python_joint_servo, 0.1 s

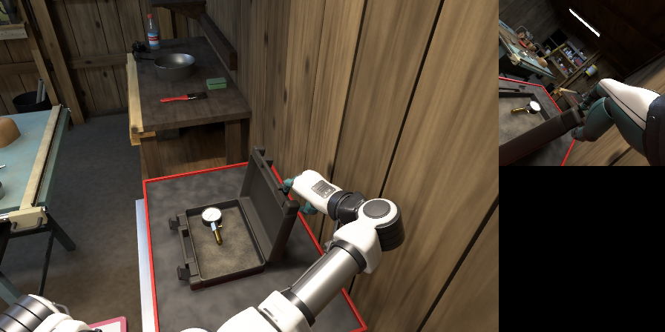R joints -48 -70 -85 63 -2 88 -89, 346 -704 1185, 61 4 -79, 71 41 57, 26, tips 15 19 125, 15 75 125, 6 43 74, -10 40 66. Camera -187 -434 1731, 76 -23 -61, -29 -96 0
arm.servo_j([-0.836, -1.217, -1.482, 1.094, -0.027, 1.531, -1.553])
arm.gripper.move(0.026)
arm.move_thumb(0.015, 0.019, 0.125)
arm.move_index(0.015, 0.075, 0.125)
arm.move_middle(0.006, 0.043, 0.074)
arm.move_ring(-0.010, 0.040, 0.066)

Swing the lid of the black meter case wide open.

arm.servo_j([-0.792, -1.273, -1.455, 1.157, 0.038, 1.441, -1.576])
arm.move_thumb(0.015, 0.018, 0.125)
arm.move_middle(0.006, 0.044, 0.074)
